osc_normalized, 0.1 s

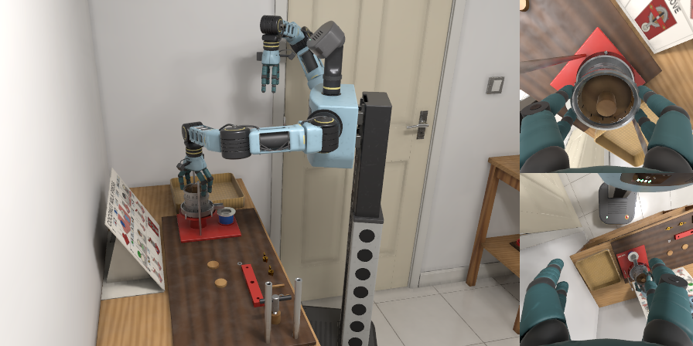R 281 -131 526, 0 0 -100, 0 100 0, 112, tips 19 -66 131, 19 66 131, -19 66 131, -19 -66 131. L 530 90 180, 0 0 -100, 91 -41 0, 81, tips 19 48 131, 19 -50 131, -19 -49 131, -19 47 131. Base. Camera 87 1698 967, 11 -91 -40, -99 -13 1

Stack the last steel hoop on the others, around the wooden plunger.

[0.000, 0.000, 0.000, 0.000, 0.000, 0.000, -1.00, 0.000, 0.000, 0.000, 0.000, 0.000, 0.000, 0.000, 0.000, 0.000, 0.000, 0.000, 0.000, 0.000, 0.000, 0.000, 0.000, 0.000, 0.000, -0.19, 0.000, 0.000, 0.000, 0.000, 0.000, 0.000, 0.000, 0.000, 0.000, 0.000, 0.000, 0.000, 0.000, 0.000, 0.000]
